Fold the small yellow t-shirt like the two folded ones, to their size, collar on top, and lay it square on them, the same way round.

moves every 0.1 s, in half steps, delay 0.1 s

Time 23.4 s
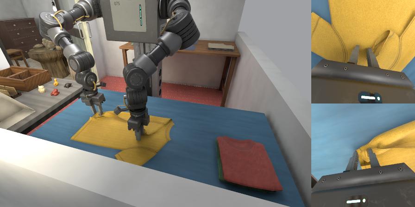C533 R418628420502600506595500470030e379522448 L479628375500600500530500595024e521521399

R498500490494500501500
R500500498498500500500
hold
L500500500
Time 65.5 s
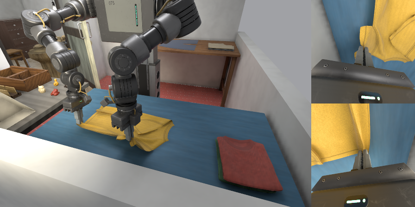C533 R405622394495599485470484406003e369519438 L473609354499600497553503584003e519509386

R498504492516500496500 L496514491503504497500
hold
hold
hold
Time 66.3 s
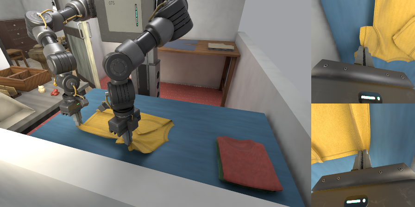C533 R405623393498600493470493405003e373520436 L472611352500600500555500583003e513512387

hold
hold
R499498504492500502500 L502486510497498503500
R502496510484500504500 L505474521493494504500
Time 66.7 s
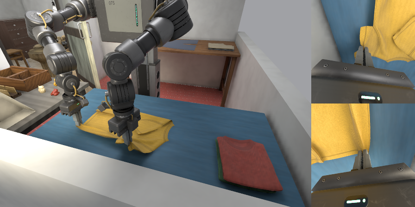C533 R405623393498600493470493405003e373520436 L472611352500600500555500583003e512512387

R503494514481500507500e475488506 L510464533489492507500
R506492515479500507500e484486502 L512466540489492507500
R503492514481500507500e484494504 L515468544490492509500
R505492513481500507500e485500506 L513472546489492507500
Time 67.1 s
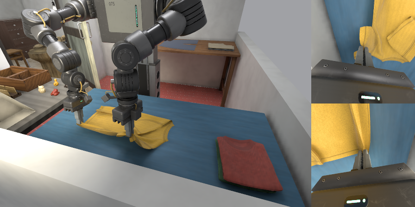C533 R406622395494598481470479407003e370519437 L473605358496600492551509586003e523508386

R503498514481500507500e489504505 L514476550489492507500
R504498516479500507500e496500501 L515482554489494507500
R503498514479500505500 L518486555489492507500e543488506
R505496513479500505500 L518492557489492507500
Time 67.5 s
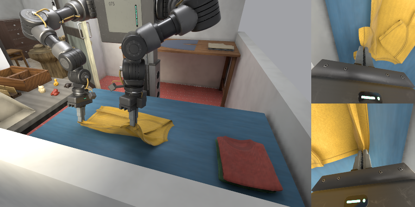C533 R406621397490594468472467410003e367519438 L476601367492598485546518587003e534505387

R503500514479500507500 L518496557489492505500
R503502514479500507500 L516504558489492505500
R505502513479500507500 L516508556489492505500
R505502513481500507500 L517514553489492505500
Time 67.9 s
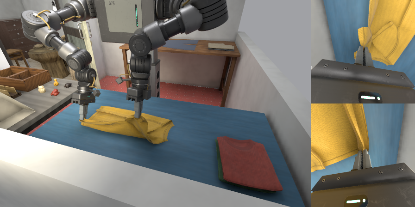C533 R407621400486589456473454416003e368520438 L479600378489597477541526588003e540505388

R505504513479500507500 L517520552489492505500
R503504512481500507500 L513522546489492505500
R502502510486500503500 L507514529493496504500
L501506514
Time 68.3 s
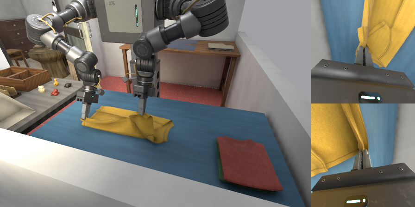C533 R408621402482582445475442422003e371524438 L482604387487594469535533587003e541509388

hold
L500500500
hold
R500500500
L500500500
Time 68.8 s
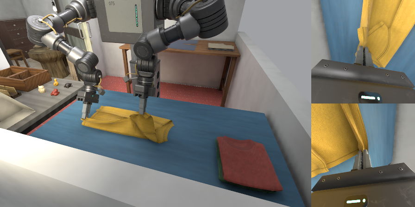C533 R408621403482581444475441423003e371525438 L483604388487594469535534587003e541510388

L500502500
hold
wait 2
L506500499
L512500497
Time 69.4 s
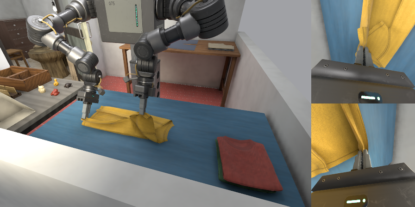C533 R408621403482581444475441423003e371525438 L483605388487594469535534587003e541510388

L517500496
L519498495
L519498495
L516498496e515494504
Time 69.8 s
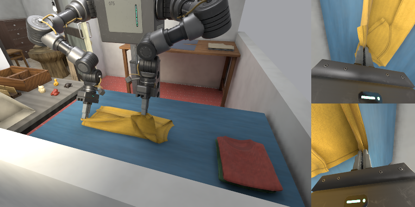C533 R408621403482581444475441423003e371525438 L485605387487594469535534587003e545510389

Re503496497 L511500495e511494503
L507500496
hold
L502502501
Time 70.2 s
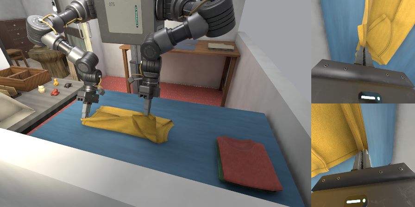C533 R408621402482581444475441423003e371524438 L488604386487594468535534587003e548509389

hold
hold
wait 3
R502500500 L496498499
R506500499 L494496499
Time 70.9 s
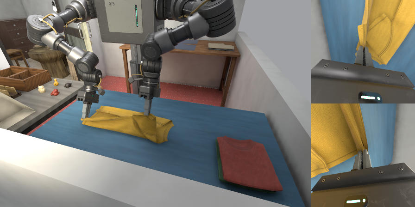C533 R408621403482581444475441423003e371525438 L488605386487594469535534587003e548509390

R512500497 L489496498
R514500497 L489496498
R513500495 L489496498
R511500495 L489496498
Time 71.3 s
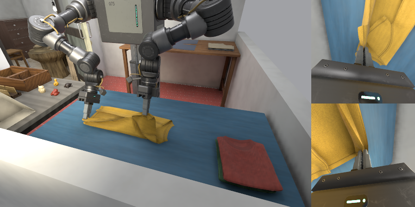C533 R410621402482581444475441423003e373525437 L486604386487594468535534587003e546509389

L492496500
R506500499
L498498500
hold
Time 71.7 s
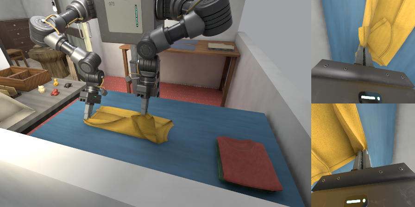C533 R412622401482581444475441423003e374525437 L485603386487594469535534587003e544509389

hold
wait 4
L500500500496496493500
R498498500 L500498498495490487500
R496498499 L497498497493488479500
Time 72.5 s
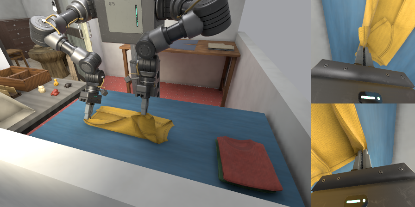C533 R412621401482581444475441423003e375526437 L485603386490594467535534587003e543508388

R494500499 L499496496492486477500
R494500499 L499496496490486476500e387474491
L501496496490484476500e380466498
R496500501 L501496496492484475500e376464506
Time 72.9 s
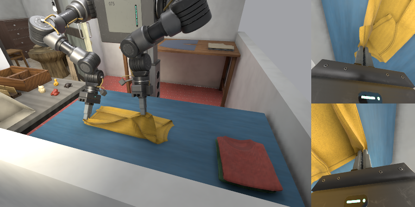C533 R411621401482581444475441423003e374525437 L485603385506592462532534589003e526506386

R496500501 L501496496492484475500e384472512
R496500499 L499496496492486477500e397476517
R498500499 L499498496493488479500e406478521
R498502500 L501500498494490483500e425484520
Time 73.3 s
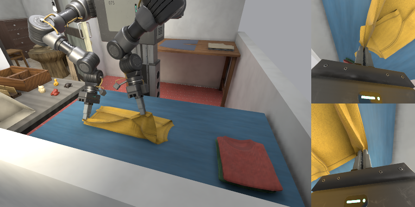C533 R410622401482581444475441423003e373525437 L485602384524588459528534590003e505499388

R498496499 L501496498495492487500
hold
L500498500
hold
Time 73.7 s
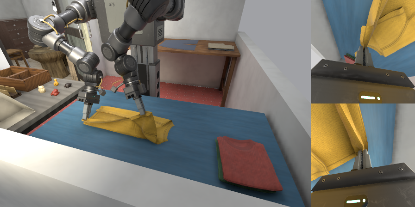C533 R410621401482581444475441423003e373525437 L485602384532585458527535590003e494498391

L500500500
hold
hold
R501500504496500501500 L506512515498494507500e501502498
R502500508492500502500 L511524528497490513500
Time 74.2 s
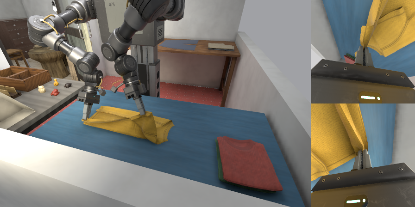C533 R410621401482581444475441423003e373525437 L485602384532585458527535590003e494498391

R500502510491500504500 L513532538495488520500
R500504510491500504500 L512534540495488522500
R500504508491500504500 L511536536493492522500
R500504510490500502500 L512538534495494522500
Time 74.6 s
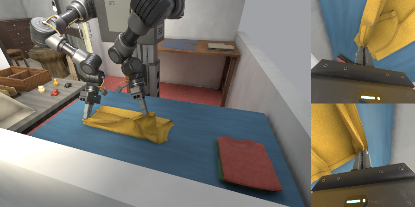C533 R410622403481577439477436426003e374527437 L487608390525587457515540590003e495502390

R500504510490500502500 L510540531493496522500
R500506510490500502500 L509542527493498522500
R500508510491500504500 L508542523493500520500
R500508510491500504500 L506540515493502520500
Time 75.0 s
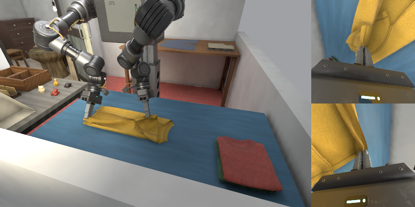C533 R410623405480573435478432430003e376530438 L489616396513588454507546589003e497510389

R500508508489500505500e518526500 L503534512491504521500
R502508508490500502500e519524502 L502530508490506517500
R501506506 L501518506495506512500
L500508502497502505500
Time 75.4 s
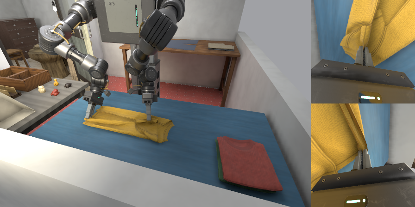C533 R410624406478569431479427435003e379535438 L489622398501586449504551586003e501520390

hold
hold
hold
hold
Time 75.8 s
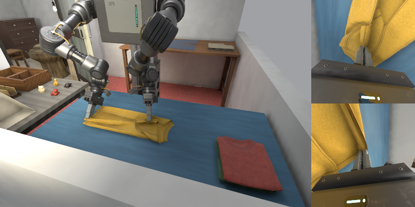C533 R410625406478568430479427435003e380536438 L489623398500585448503552585003e501521390

hold
R500500500500500500510 L500498500500500500510
R500500500500500500508 L500500500500500500509
hold
hold
